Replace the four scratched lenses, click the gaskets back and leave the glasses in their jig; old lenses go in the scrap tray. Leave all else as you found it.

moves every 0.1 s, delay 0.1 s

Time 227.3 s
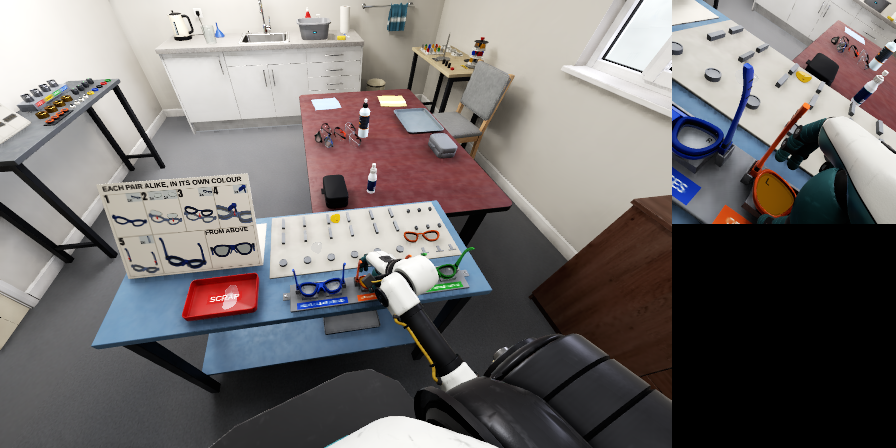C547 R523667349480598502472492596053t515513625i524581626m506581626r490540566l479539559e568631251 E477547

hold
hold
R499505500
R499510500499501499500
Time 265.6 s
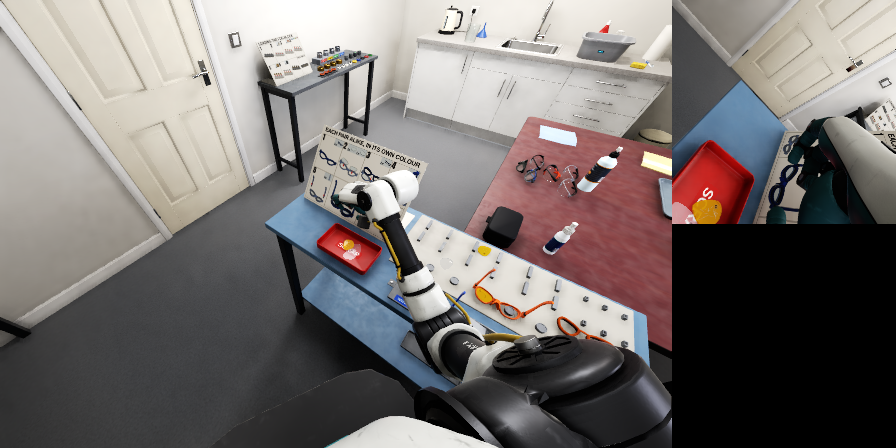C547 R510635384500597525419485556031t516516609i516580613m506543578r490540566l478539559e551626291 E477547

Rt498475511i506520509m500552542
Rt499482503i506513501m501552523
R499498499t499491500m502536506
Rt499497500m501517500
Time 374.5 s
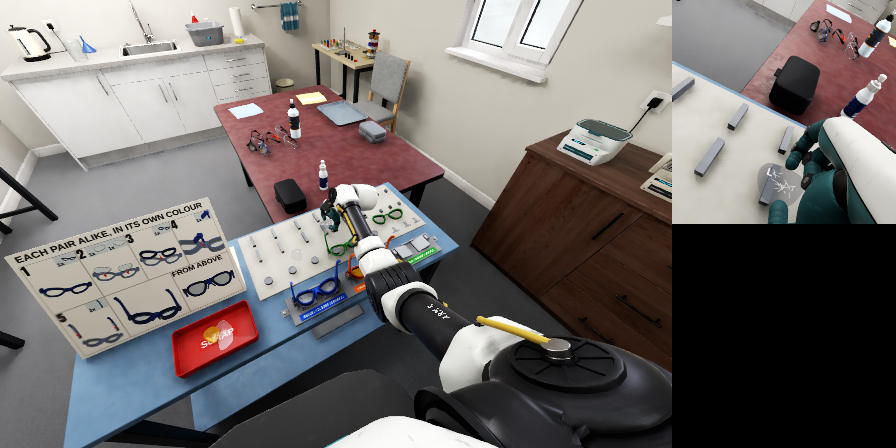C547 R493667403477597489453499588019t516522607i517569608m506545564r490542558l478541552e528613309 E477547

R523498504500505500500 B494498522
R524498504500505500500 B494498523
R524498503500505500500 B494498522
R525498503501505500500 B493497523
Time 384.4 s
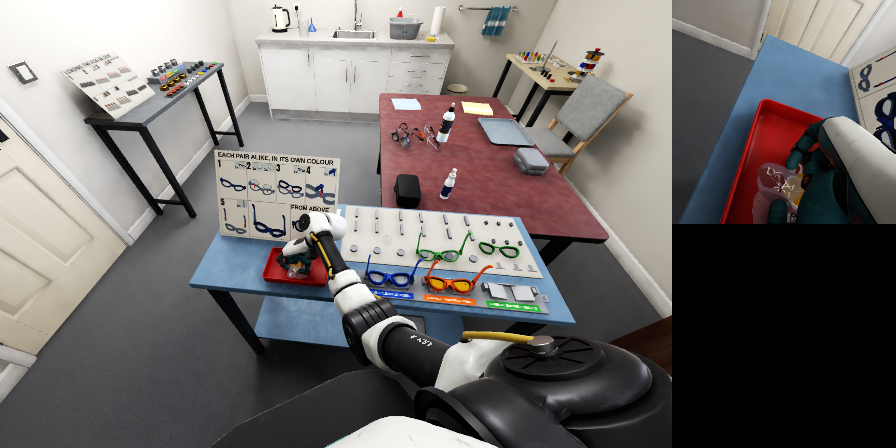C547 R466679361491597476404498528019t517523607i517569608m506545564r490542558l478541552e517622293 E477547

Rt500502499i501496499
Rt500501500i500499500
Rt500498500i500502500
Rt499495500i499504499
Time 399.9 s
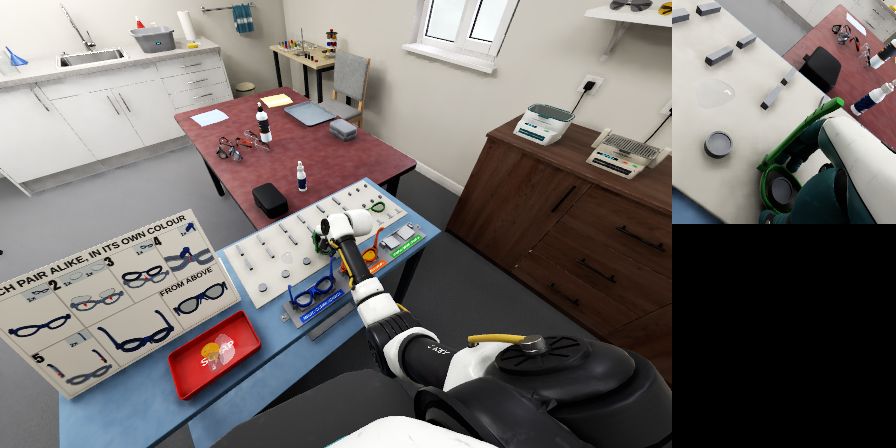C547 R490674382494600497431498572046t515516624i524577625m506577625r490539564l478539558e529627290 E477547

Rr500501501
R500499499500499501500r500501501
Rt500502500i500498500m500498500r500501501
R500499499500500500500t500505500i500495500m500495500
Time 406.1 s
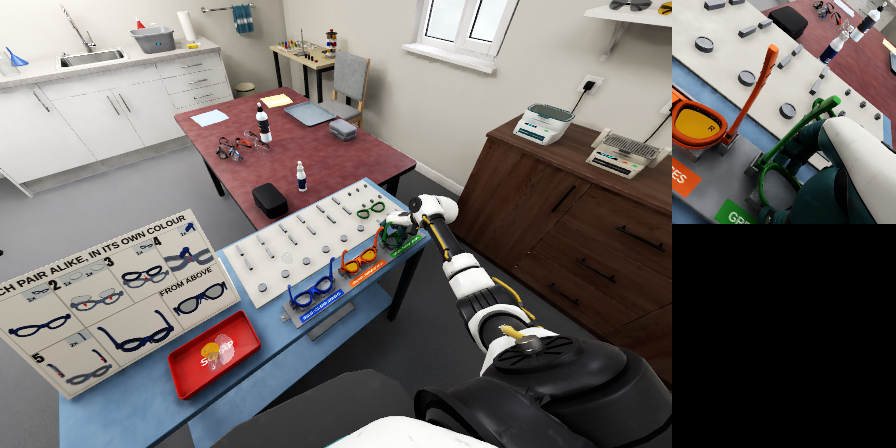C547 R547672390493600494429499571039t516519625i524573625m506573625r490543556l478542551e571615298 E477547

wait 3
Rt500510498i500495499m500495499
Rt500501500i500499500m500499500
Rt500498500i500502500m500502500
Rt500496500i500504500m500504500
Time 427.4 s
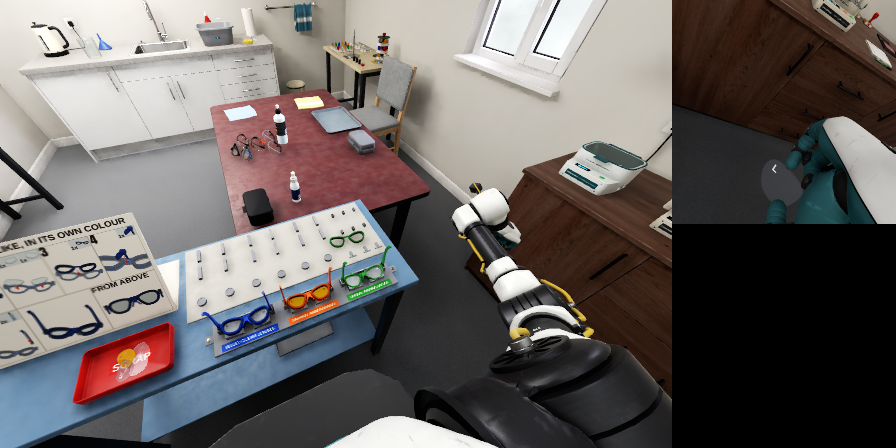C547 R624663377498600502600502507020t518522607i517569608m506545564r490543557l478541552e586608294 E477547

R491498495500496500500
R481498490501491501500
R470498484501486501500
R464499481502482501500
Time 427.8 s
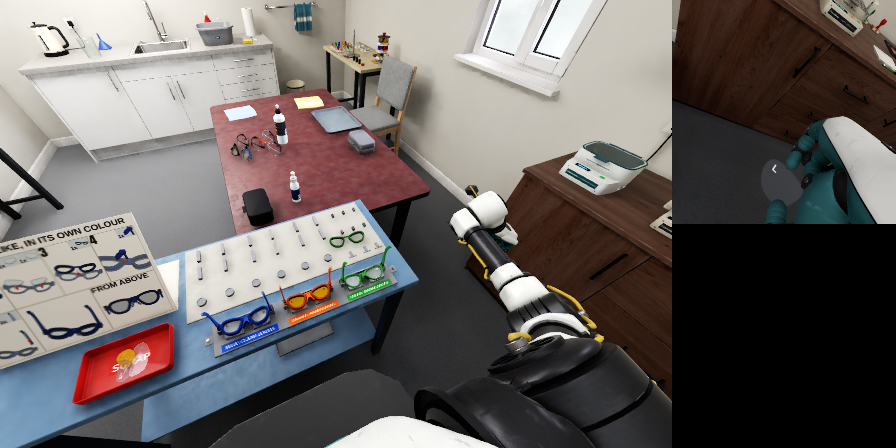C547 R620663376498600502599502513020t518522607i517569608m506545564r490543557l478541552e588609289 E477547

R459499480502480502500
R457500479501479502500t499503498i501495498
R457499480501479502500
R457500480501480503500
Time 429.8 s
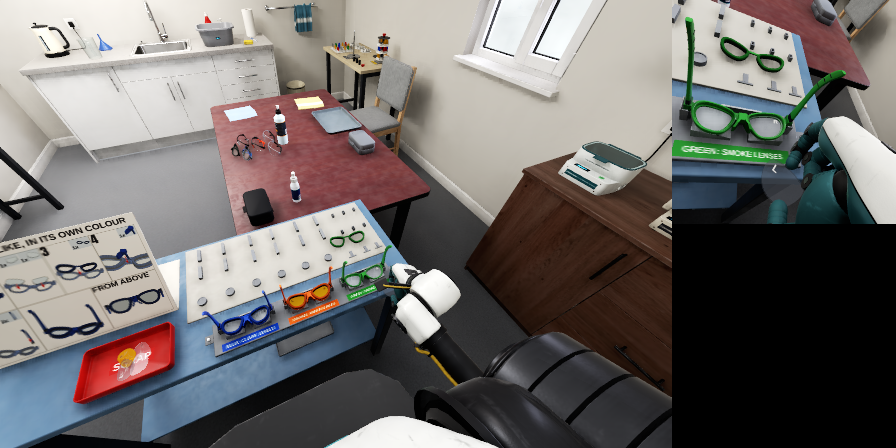C547 R537665336484599498500502600020t517522607i517569608m506545564r490543557l478541552e580625241 E477547

R466501505501480502500
R470502516501479502500
R475503528501479501500
R479504535501480501500
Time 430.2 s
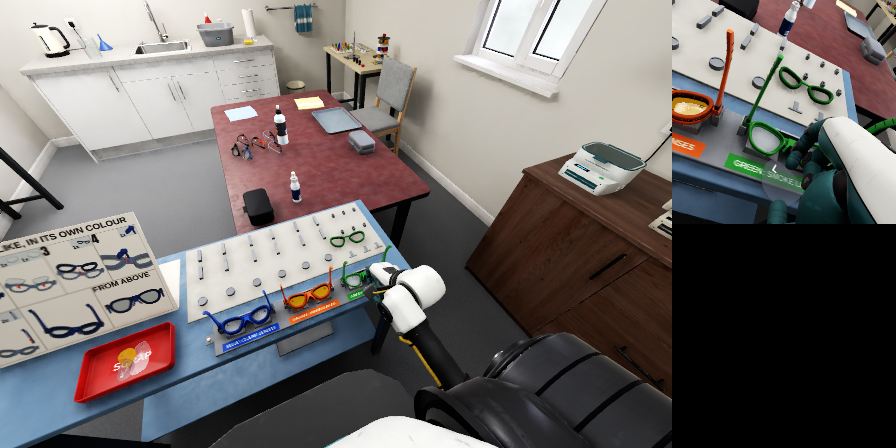C547 R524666339482598496472499596020t517522607i517569608m506545564r490543557l478541552e570630243 E477547

R482503536501482502500
R486503530501485502500
R491505519501489501500
R495507508501492501500
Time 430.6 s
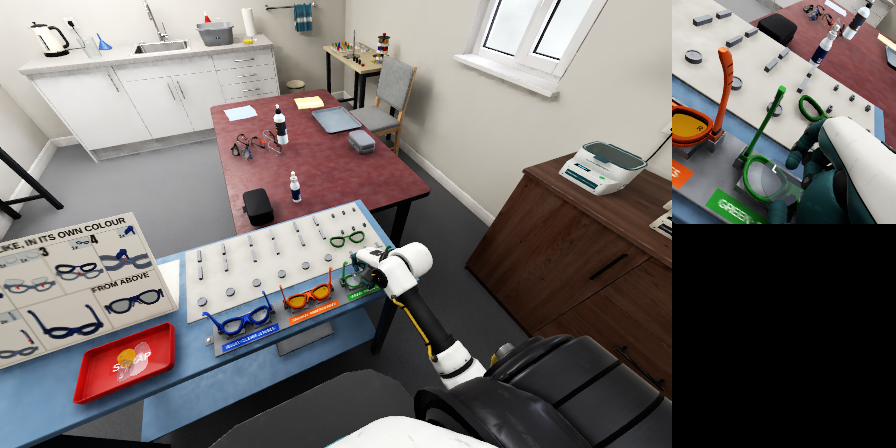C547 R517668351482598492450498586020t517522607i517569608m506545564r490543557l478541552e567632259 E477547

R497506501
hold
R499499500
hold
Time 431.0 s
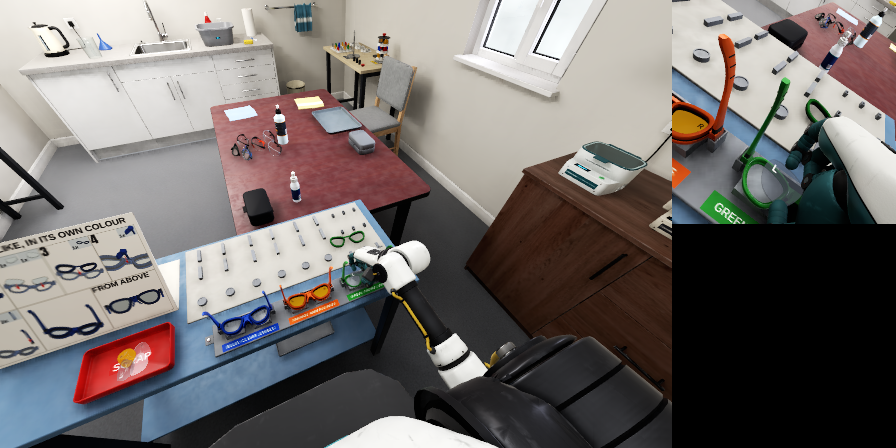C547 R517670352481598492446497584020t517522607i517569608m506545564r490543557l478541552e566632262 E477547

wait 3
R499499500
hold
hold
R495501498
R492504497500500499500
R492507497
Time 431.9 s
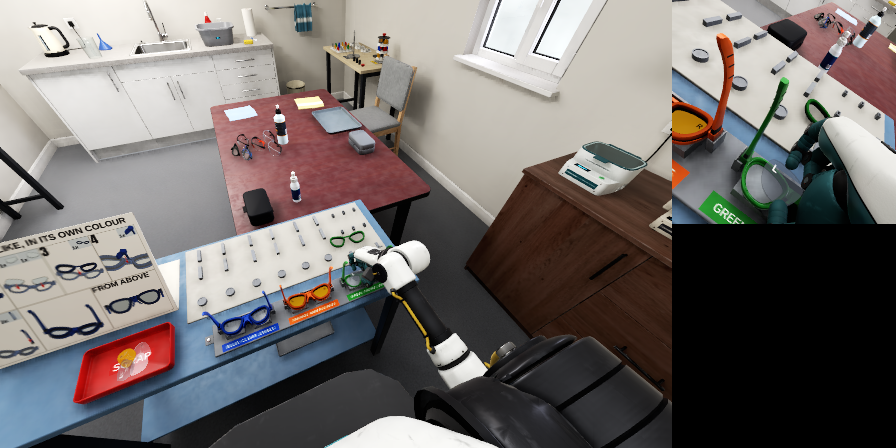C547 R517670353481598492446496584020t517522607i517569608m506545564r490543557l478541552e565632262 E477547

R495508498
R498505499
hold
R499499500
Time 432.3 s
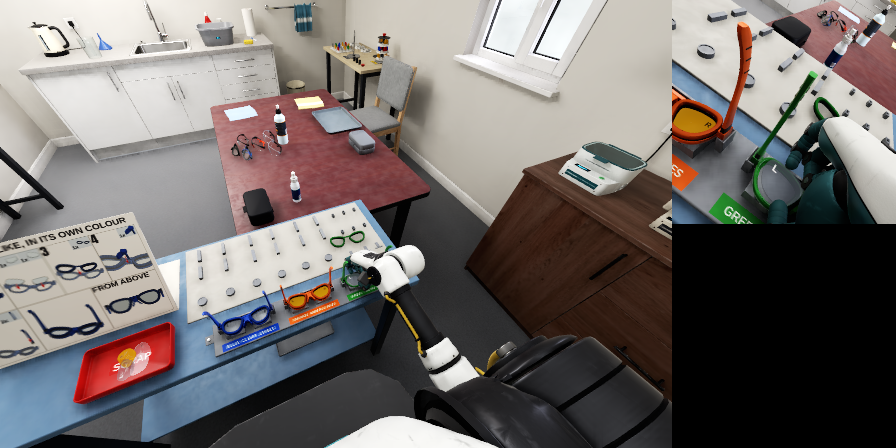C547 R515673352482598492446497584020t517522607i517569608m506545564r490543557l478541552e562633260 E477547

hold
hold
R499500499
R498501499500501500500
R498503499
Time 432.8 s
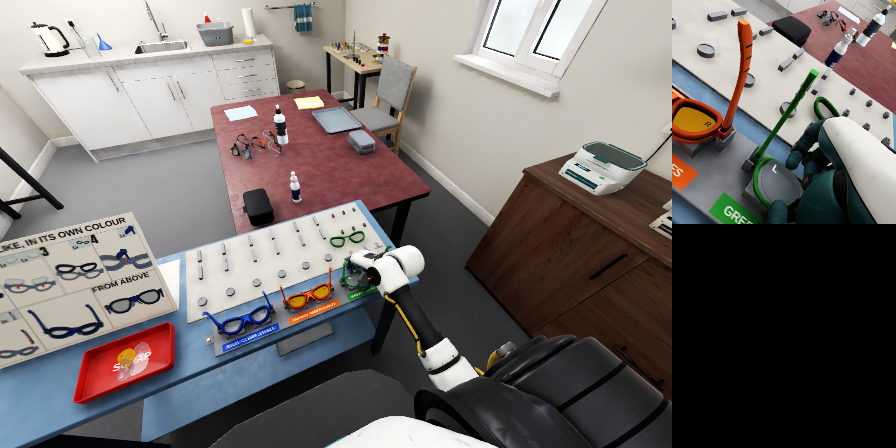C547 R514674352482598492446497584020t517522607i517569608m506545564r490543557l478541552e562633260 E477547

R498503499
R499502499
R499499500
R499499500500500500500
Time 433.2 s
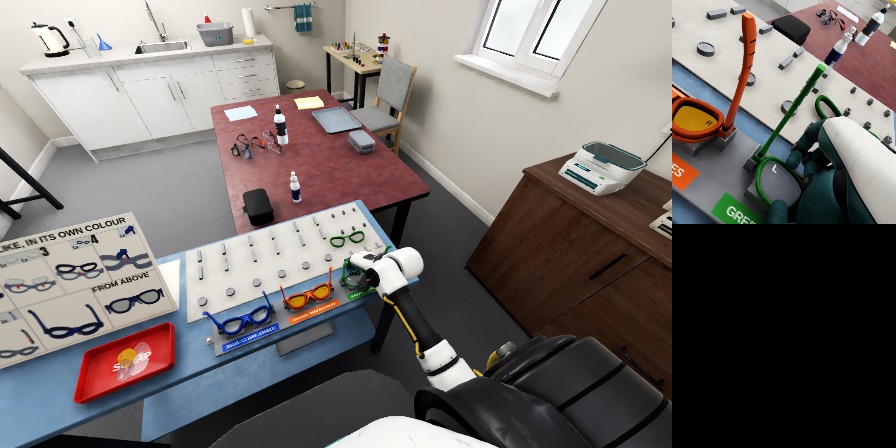C547 R514674352482598492446497584020t517522607i517570608m506545564r490543557l478541552e561634260 E477547

hold
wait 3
Rt500502499i500496499
R500499500t500501500i500498500
Rt500499500i500501500
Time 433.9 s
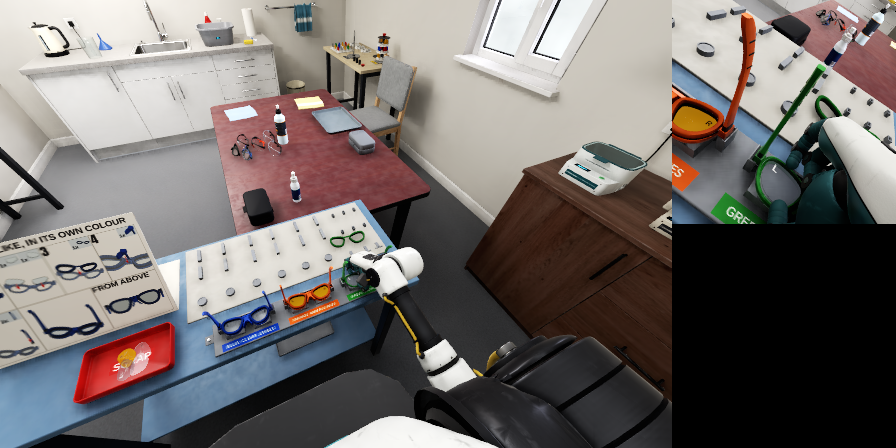C547 R514674352482598492446497584020t517522607i517570608m506545564r490543557l478541552e561633260 E477547

Rt500497500i500503500
R499499499t498495500i500505500
Rt499496500
Rt500498500
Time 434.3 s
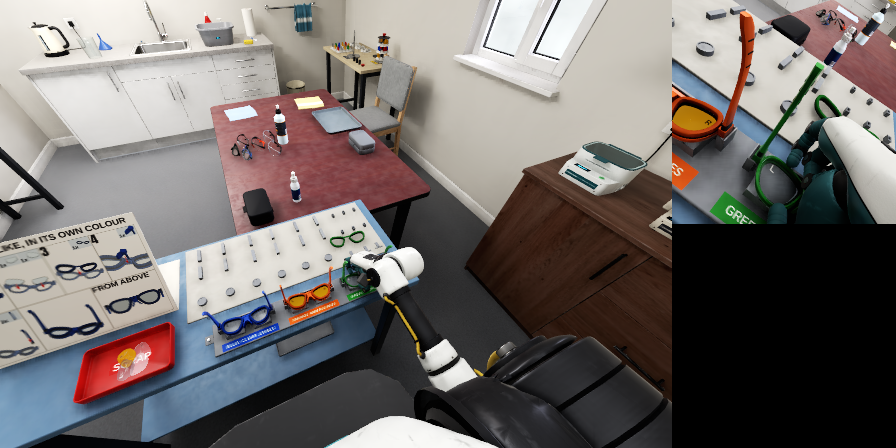C547 R514674351482598492446497584025t516519607i517573608m506545564r490543557l478541552e561633260 E477547

Ri500502500
Ri499502500m500499502r500499502l500499501
R500498500i499501500m500499505r500500503l501498503
R501496500500500501500t501506500i500495500m500499510r500498509l501498507
Rt501513500i501488500
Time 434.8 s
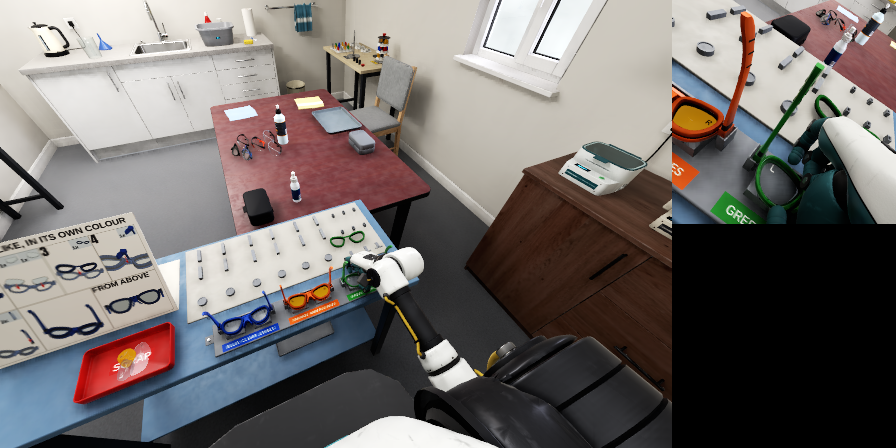C547 R515674351482598492446497584027t516518607i516576608m506544567r490542560l479540554e561633260 E477547

Ri501488500
Ri502488500
Ri501495500
Rt500503500i500496500
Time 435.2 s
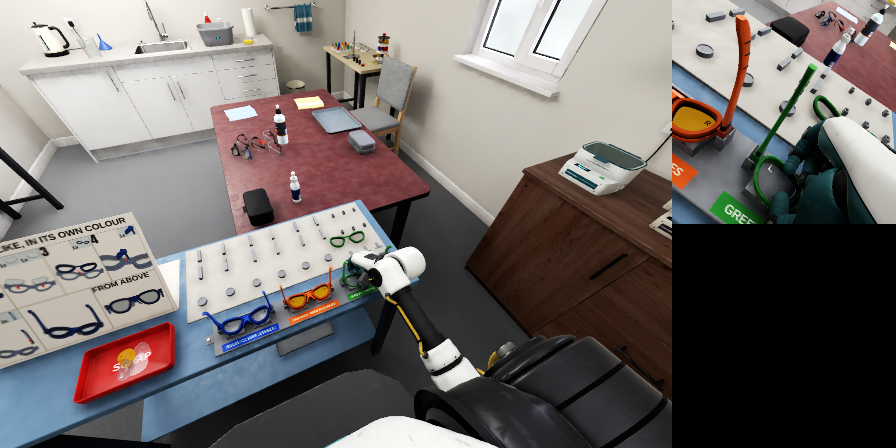C547 R515674351481598492446496584007t517530607i518561608m506543574r490540566l479539559e562633260 E477547

Rt501504500i500499500
Rt500497499i500496499m500500499r500500499
Rt500498500i500499500m500500501r500499500
Rt500500499i500499499m500500501r500500499
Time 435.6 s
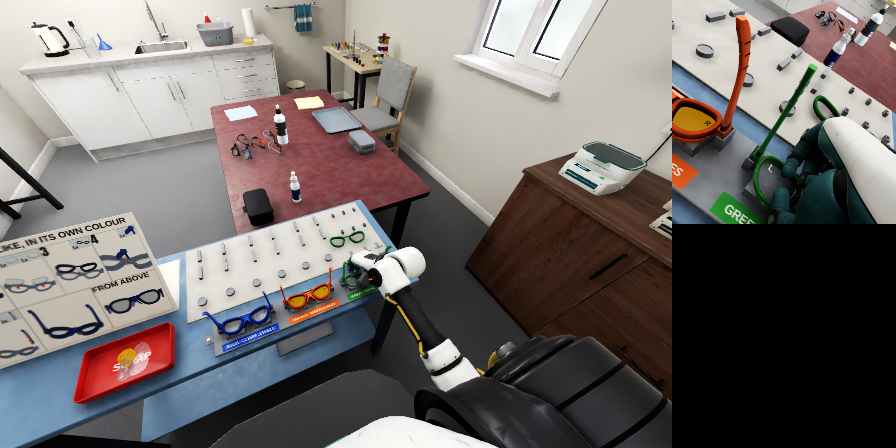C547 R515674351481598492446496584004t517532607i518558608m506543574r490540566l479539559e562633260 E477547

Rt501505498i501497498m500500499r500500499l500500499
Rt500502500i500499500m500501500r500501500l500500501
Rt500502499i500497499m500500499r500500499l500500499
Rt500501501i500502501m500500501r500500501l500500501
Ri500502501
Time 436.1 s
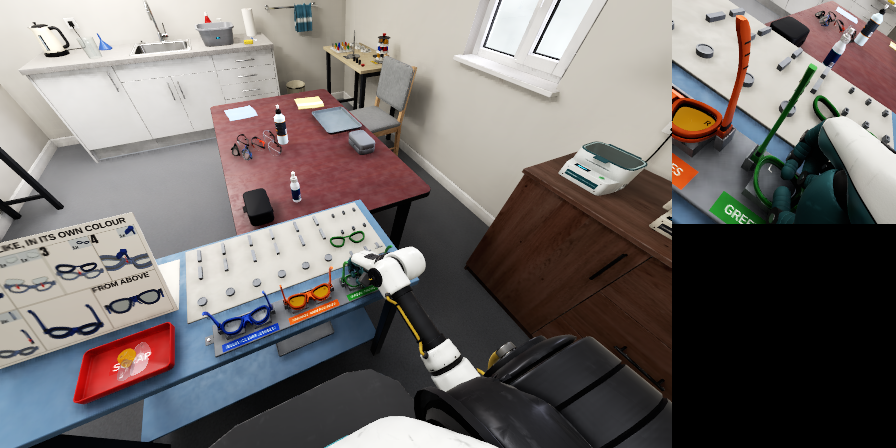C547 R515674351481598492446496584001t518534606i519556607m506543574r490540565l479539559e562633260 E477547

hold
hold
R499500500
R498502500
R498503500
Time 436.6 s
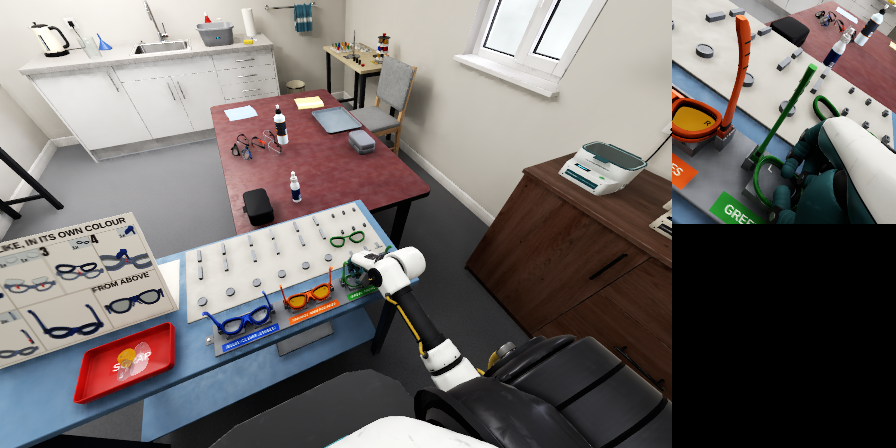C547 R515674352481598492446496584001t518535606i519559608m506543574r490540566l478539560e562633260 E477547

R498504499
R498504499
R498505499
R498506498
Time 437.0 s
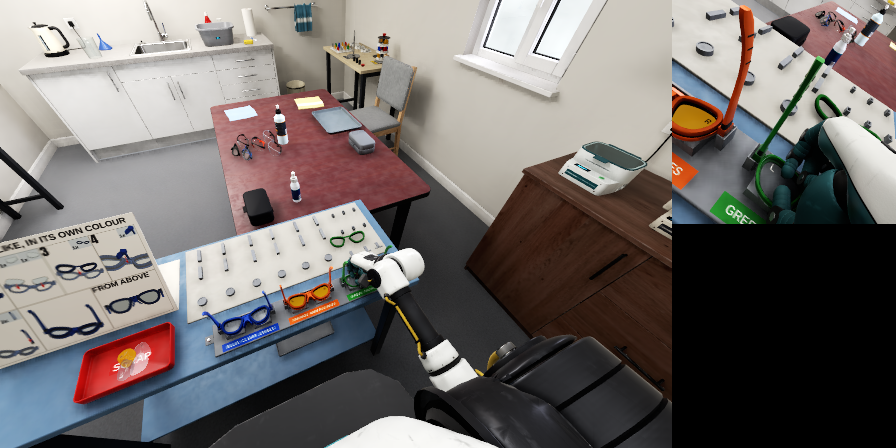C547 R514675352481598493446496584001t518535606i519558608m506543574r490540566l478539560e562633260 E477547

Ri499501501
hold
Rt499500501
hold
R499505498t500497501i499504502
R500498499498500499500
R502490499t500496501i499505502
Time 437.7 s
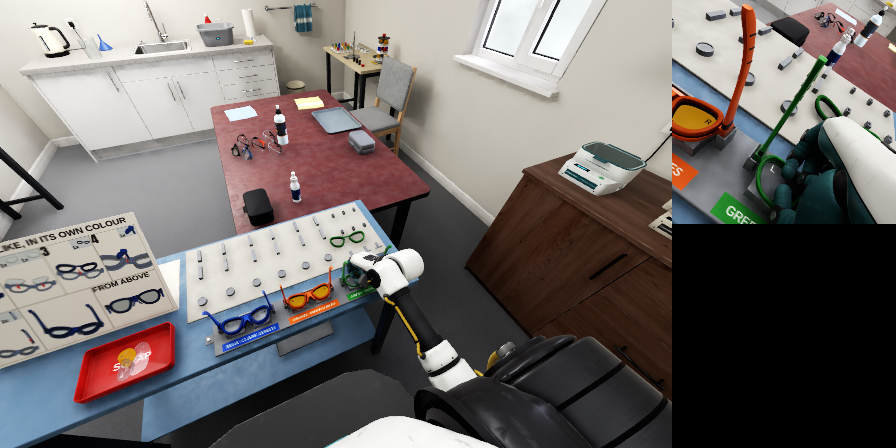C547 R514675352481598493446495584000t517536606i518558607m506543574r490540566l478539560e561633260 E477547

R502481500498499499500
R502477500499499499500t500499500i500501500
R501483500t500501500i500499499
Ri500498499
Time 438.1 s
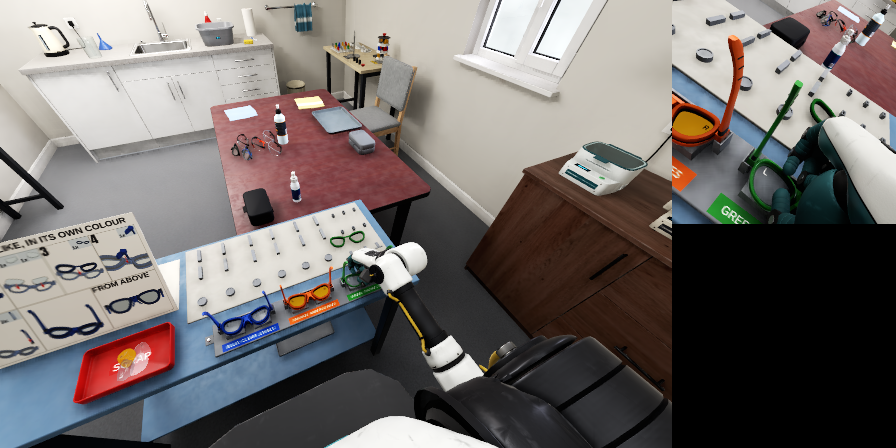C547 R515670351482598491446498584006t517532607i518563609m506543574r490540566l478539560e564632261 E477547

R499498500
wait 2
Rt500499501i500501502
Rt500494507i499508510m499501510
Rt500479516i499523516m498510530
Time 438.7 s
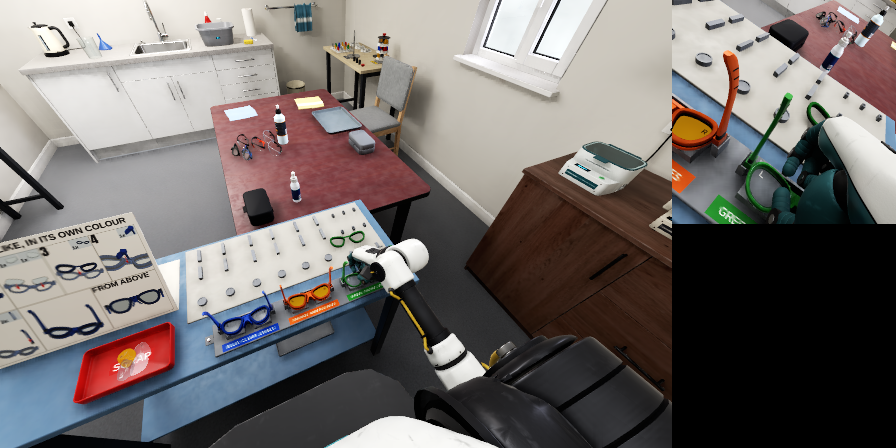C547 R516668352482598491446498584004t517533607i518561608m506543574r490540566l478539560e565632262 E477547

Rt501464516i502536514m498538546
Rt500465509i506531506m499553539
Rt498475501i506520500m502550520
Rt497488498i504508498m503530503
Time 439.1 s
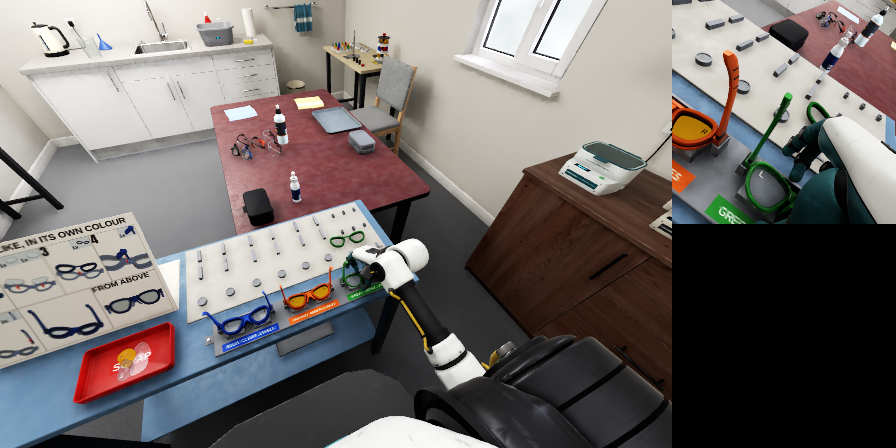C547 R516668352482598491446498584072t518500625i519597626m504576622r490540566l478539560e565632262 E477547

Rm502513499
hold
R499498500t499510501i501496500m500494500
R499495500500501500500t500516501i501491499m500488500
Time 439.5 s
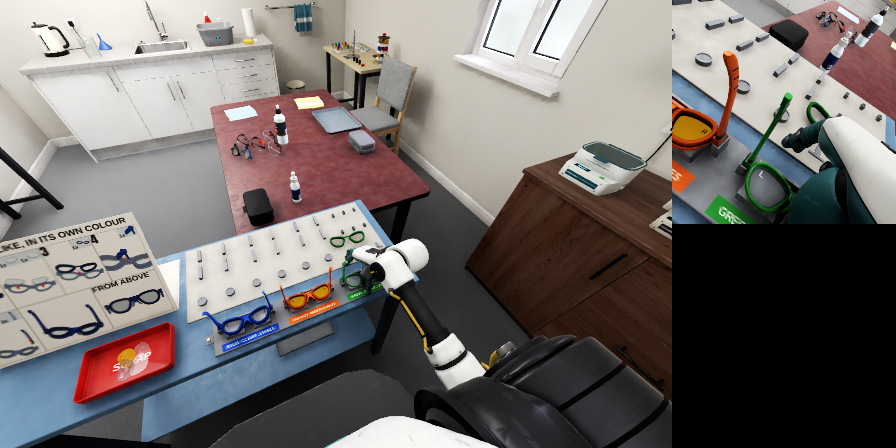C547 R516668352482598491446498584096t515488623i523602626m507605625r490540566l478539560e565632262 E477547

R500490500t500515501i501493499m500488500
R500486500501502500500t500512500i500495498m500488500
R501484501501502500500t500513500i500491499m500488500
R500486502501503500500t500514500i500488500m500488500
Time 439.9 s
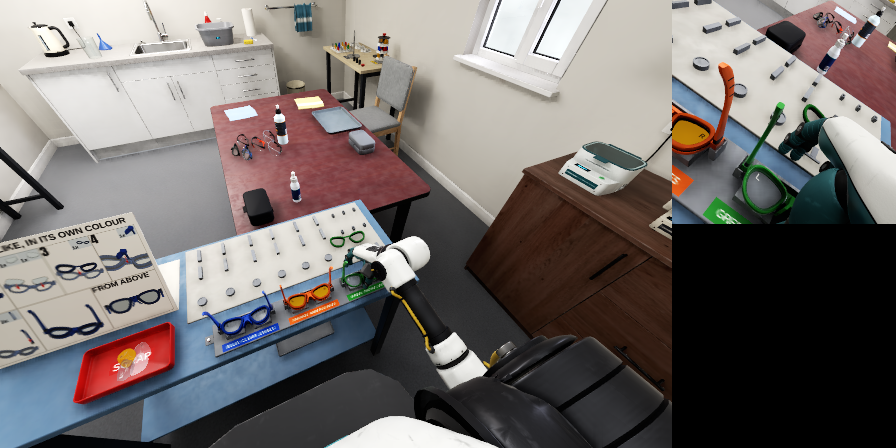C547 R516665352482598492447498585072t515505624i524592625m506592625r490540566l478539560e566632262 E477547

R499488505t500512500i500487500m500488500
R497492507500502500500t500510500i500488500m500488500
R495494510500503500500t500509500i500488500m500488500
R494499513500503500500t500509500i500488500m500488500
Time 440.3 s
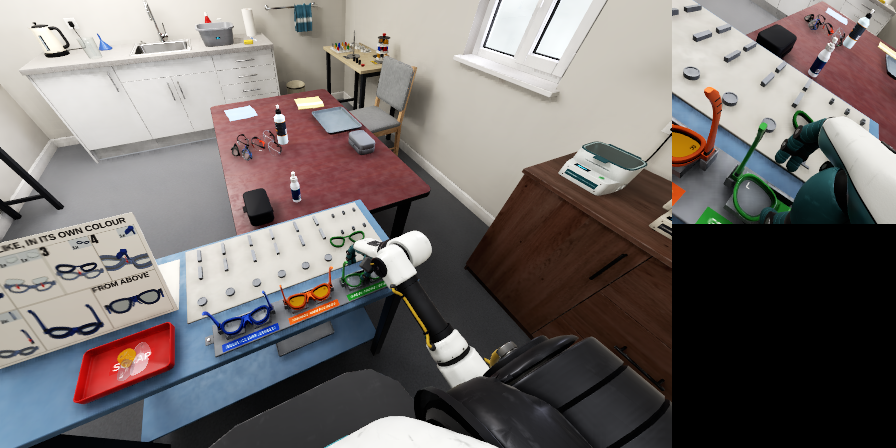C547 R516661354481598493450497586042t515520624i524577625m506576625r490540566l478539560e566632264 E477547

R493501516501503500500t500499500i500499500m500499500
R492503519501503500500t501507498i500496499m500496499r500500498l500500498
R490504521501503500500t500501500i500499500m500499500r500500499l500500499
R490505523501504500500t501509498i499494499m500494499r500500498l501500499
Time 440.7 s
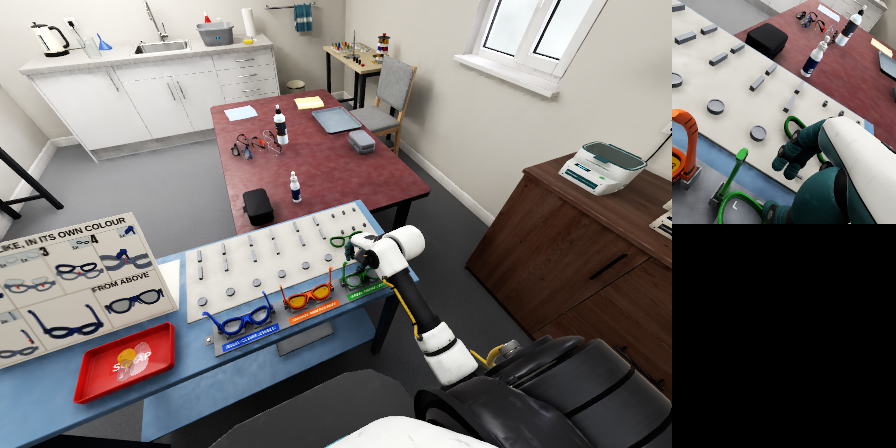C547 R513661360481598494453496588028t515526624i524569625m506569625r490540566l478539560e560633268 E477547

R490505523501504500500t501514496i499492498m500492497r500500497l501500497
R490505523501504500500t499500500i500501500m500499500r500500501l500500501
R490505523502504501500t500503500i500499500m500499500r500500501l500501500
R490504523502504500500t499493503i501501502m500502502r500500503l500500502
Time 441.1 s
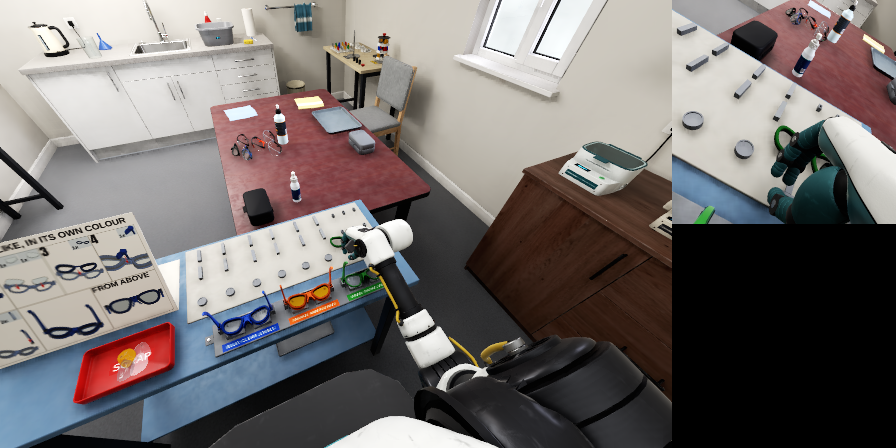C547 R510664369480598496458495591009t516537622i523562624m506561623r490540563l479539557e551633274 E477547

R490504523501504500500t500501500i500499500m500499500r499500500
R490504524501504500500t499496501i500500501m500501501r500500501
R490505523502504500500
R490504523502504500500t500497501
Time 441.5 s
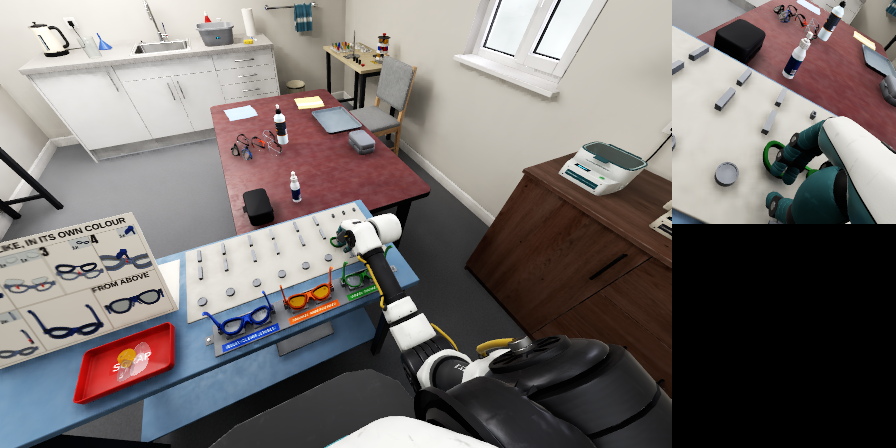C547 R506666378480598498462494592014t515533624i523563625m506562625r490540566l479539559e544631281 E477547

R490504522501504500500
R491503521501504501500
R492503518501503501500
R494502516502503500500
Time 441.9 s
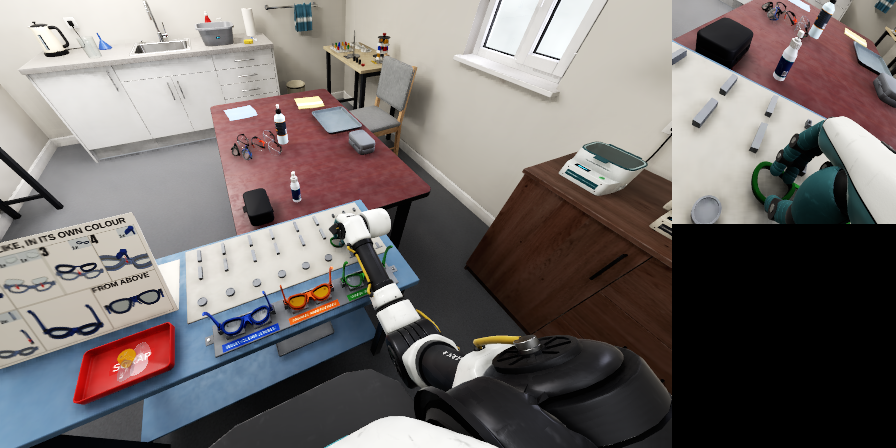C547 R502669388479598501468493594018t515530624i523563626m506563625r490540566l479539559e537629287 E477547

R495502513
R495501509501502500500
R496500505
R498499502
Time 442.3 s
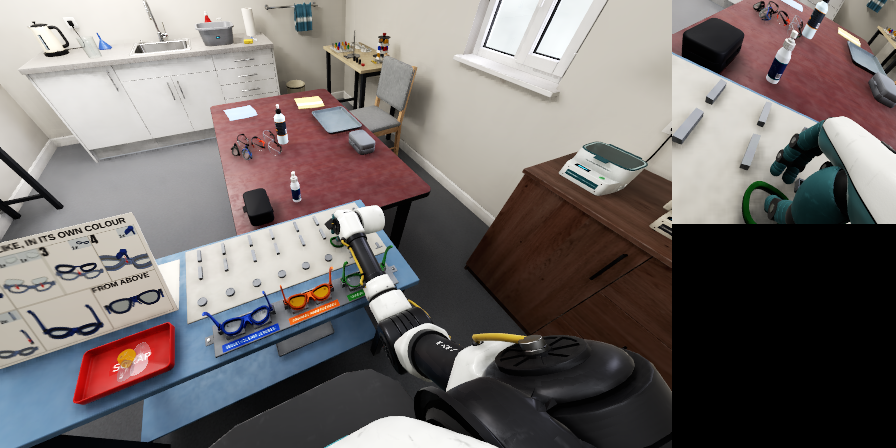C547 R500670394479598503471491595018t515530624i523563626m506563625r490540566l479539559e534626292 E477547

hold
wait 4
R500498498
hold
hold
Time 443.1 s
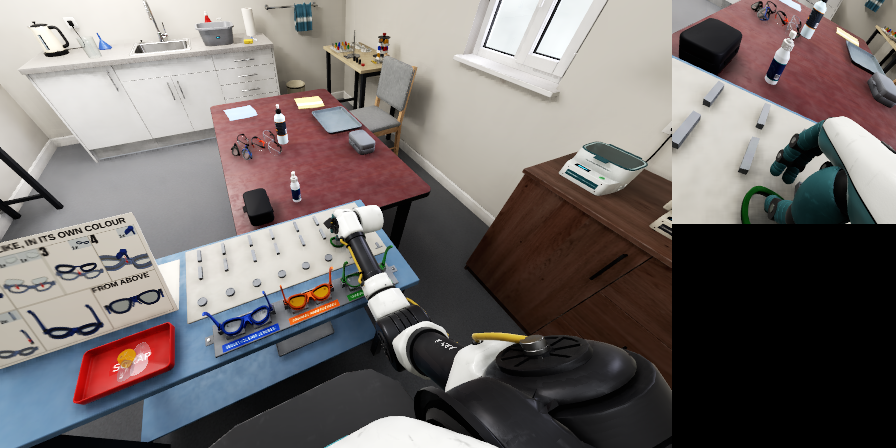C547 R500670395478598503472491595018t515530624i523563626m506563625r490540566l479539559e533626292 E477547

hold
R500502498501502500500
R501505497
R500508497501502500500
R500506499
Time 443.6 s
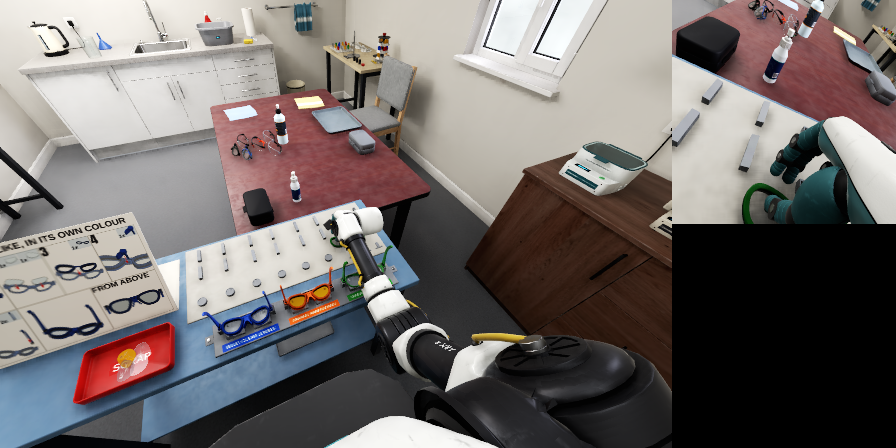C547 R500671395478598504473490596018t515530624i523563626m506563625r490540566l479539559e533626291 E477547

hold
R500500499
hold
hold
Rt500505500i500494500m500495500
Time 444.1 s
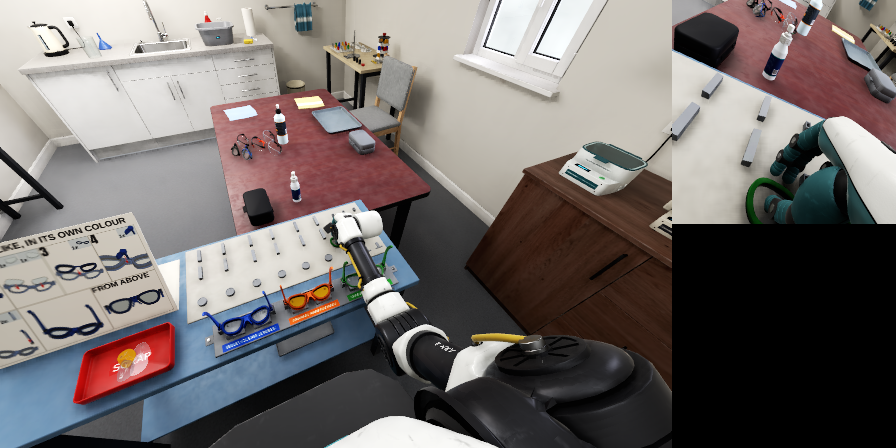C547 R500674395478598505474490596018t515530624i523563626m506563625r490540566l479539559e533627291 E477547

hold
Rt500505500i500493500m500495500
Rt500505500i500493500m500495500
Rt500505500i500493500m500495500
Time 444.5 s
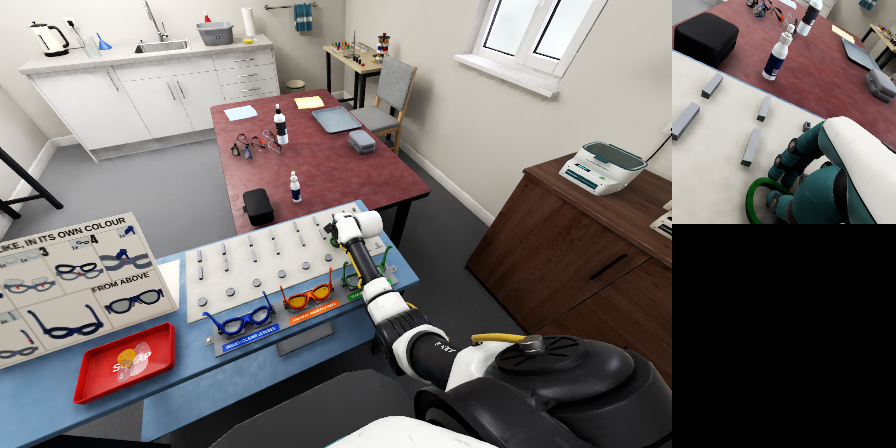C547 R500674395478598505474490596007t515535625i523557626m506558625r490540566l479539559e533627291 E477547

Rt500505500m500495500
Rt500502499m500499499
Rt501511496i499493497m499496497r500500499l500500499
Rt502519492i497490495m499492495r500500497l501500497
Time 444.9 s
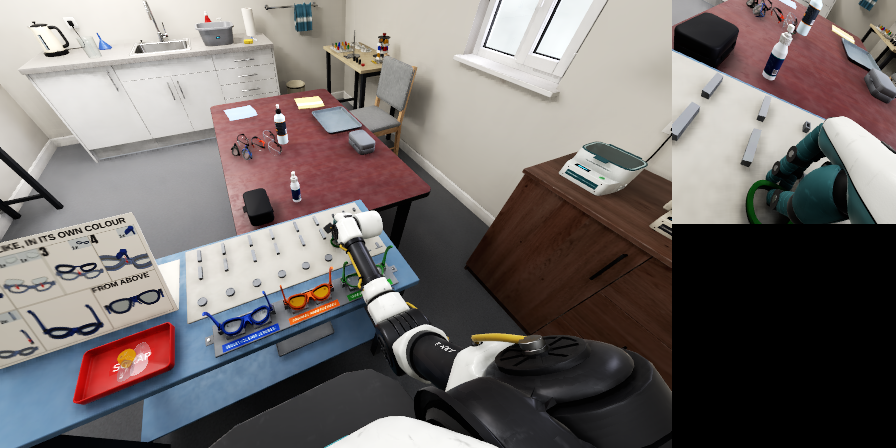C547 R500674395478598505474490596002t515536625i524553626m507555626r490540566l479539559e533627291 E477547

Rt503525490i497488495m499490495
Rt503523490r500500497
R499497499m499490495r500500497l501500498
R499491498i496488495l500500498
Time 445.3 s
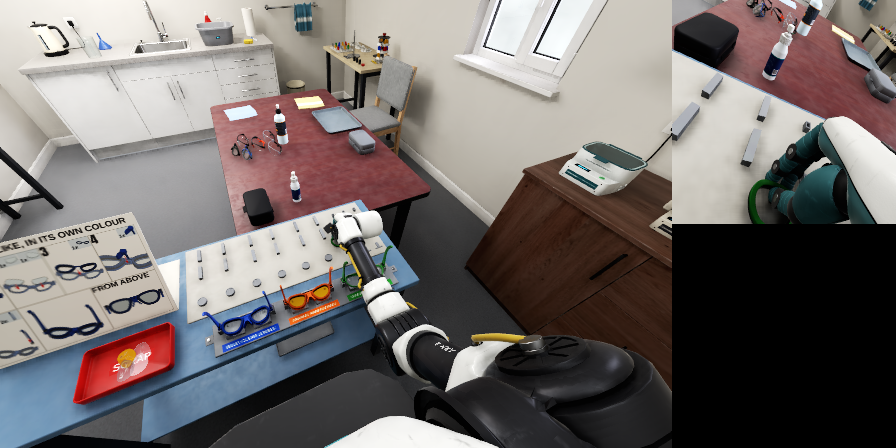C547 R500674395478598505474490596000t515539624i525552626m506555625r490540563l479539556e533627291 E477547

R500486496r500500497l500500498
R502486488499499500500i496487494r500500497l500500498
R505488479
R507490467498498499500t504522491r500501498l500501498
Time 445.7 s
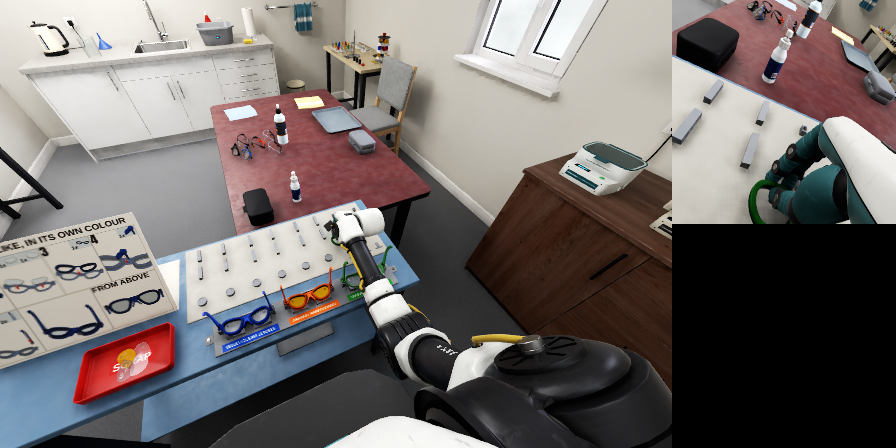C547 R501670392478598504473490596000t514539624i525551626m505555625r491540559l479539554e534627289 E477547

R508491460497498499500
R509492457497498499500
R508492461498498499500i495489495r499501498l500501499
R506494469498498499500
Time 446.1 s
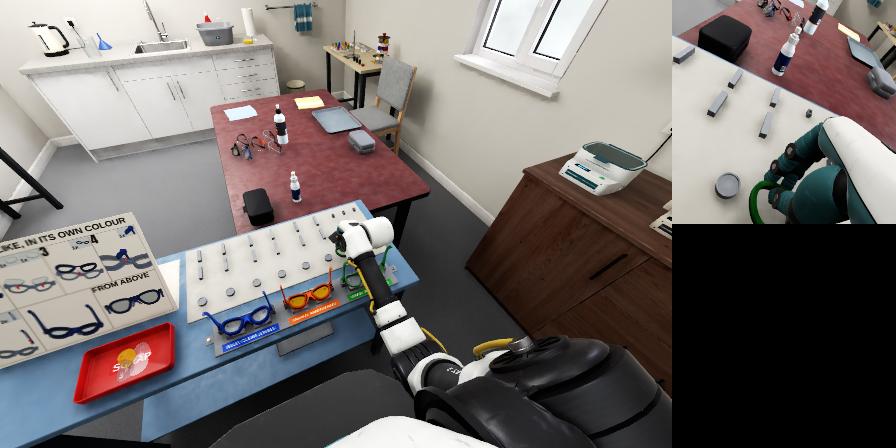C547 R505667377480598501471493596000t514539624i526551625m506555625r491541558l479540552e540632278 E477547

R504495478
R502497489t505522491i495488495r500502499l500501499
hold
hold
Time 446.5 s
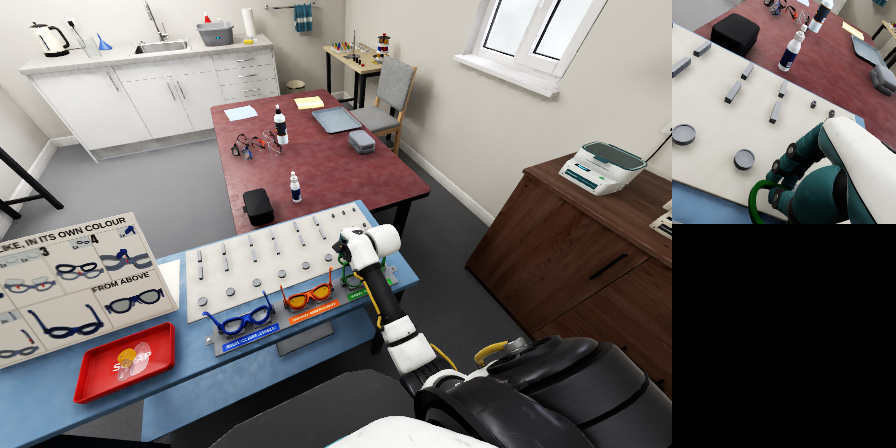C547 R506665370480598499470495595000t515539624i523553626m505554625r490542556l478542551e543634271 E477547

hold
hold
hold
R502499491500499500500
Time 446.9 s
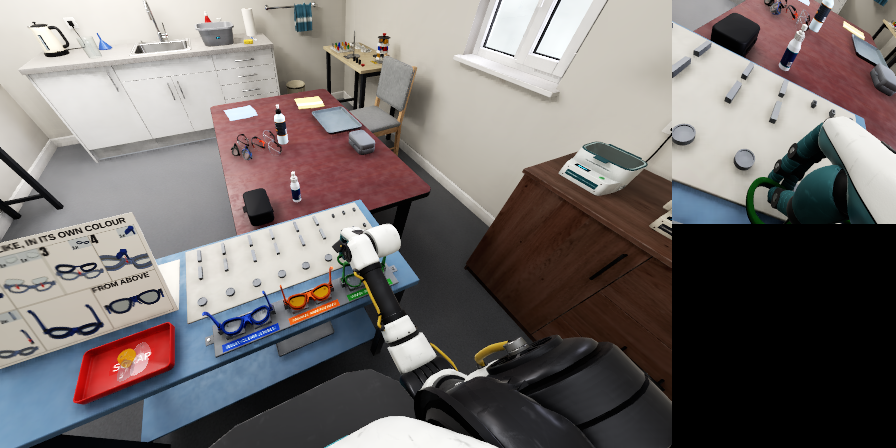C547 R506666370480598499470495595000t515539624i522553626m505553624r490543556l478542551e543634271 E477547

R506500483500498500500
R509500476500497500500
R510500475500496500500t503522491i498485494m500492496
R509500475500496501500
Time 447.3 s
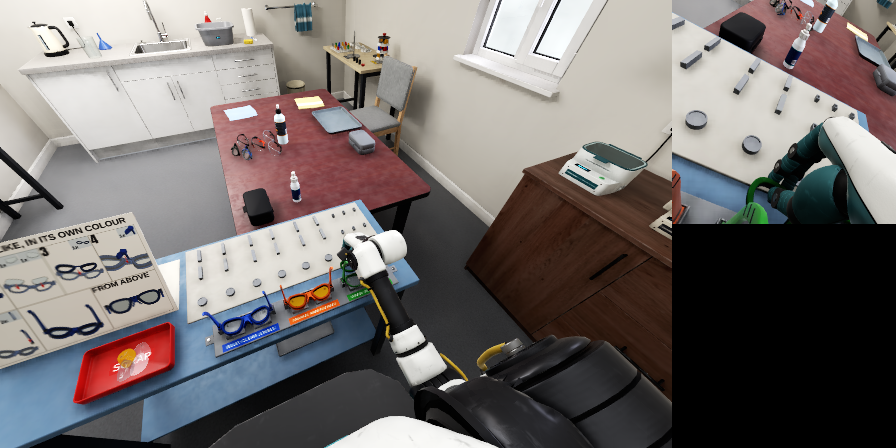C547 R509666363480598498467495594000t515539624i522553626m505553624r490543556l478542551e547635267 E477547

R508502477500497501500
R505504485
R502507492500499500500
hold
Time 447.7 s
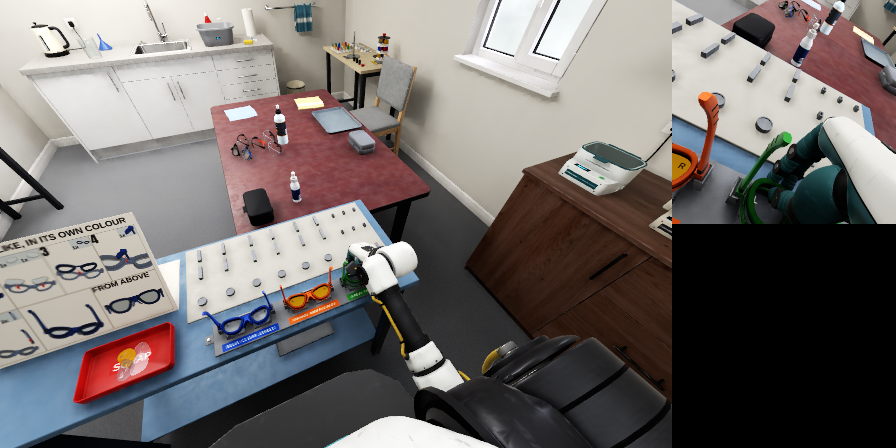C547 R512667356479598498464494593000t515539624i523553626m506554625r490543556l478542551e554635259 E477547

hold
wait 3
R499499500
R499500501
hold
